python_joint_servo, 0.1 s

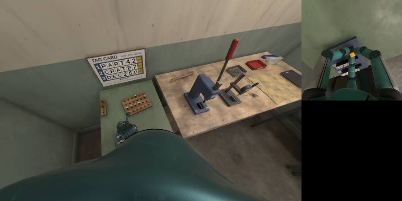R joints -43 -16 133 7 -77 162, 274 184 66, 9 -3 -100, -50 -87 -2, 13, tips 0 -15 152, 13 7 152, -12 7 152. Torso joints 758. Base. Camera 99 8 789, 53 7 -84, 12 -99 0
arm.servo_j([-0.754, -0.271, 2.327, 0.124, -1.348, 2.834])
arm.gripper.move(0.013)
arm.move_thumb(0.000, -0.015, 0.152)
arm.move_index(0.013, 0.007, 0.152)
arm.move_middle(-0.012, 0.007, 0.152)
torso.move(0.758)
base.move(0.000, 0.000, 0.000)

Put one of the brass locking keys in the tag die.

arm.servo_j([-0.754, -0.280, 2.309, 0.125, -1.319, 2.830])
arm.gripper.move(0.000)
arm.move_thumb(0.000, -0.007, 0.149)
arm.move_index(0.008, 0.002, 0.149)
arm.move_middle(-0.006, 0.001, 0.148)
